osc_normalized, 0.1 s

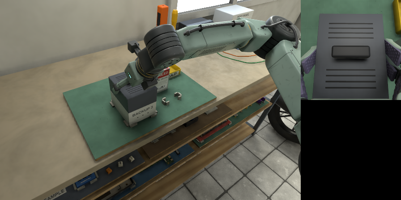R 751 -1 115, 58 -20 -79, -33 -94 0, 103. Camera 423 350 483, 43 -60 -67, -80 -60 3

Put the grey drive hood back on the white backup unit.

[0.000, 0.001, 0.006, 0.000, 0.000, 0.000, -0.93]
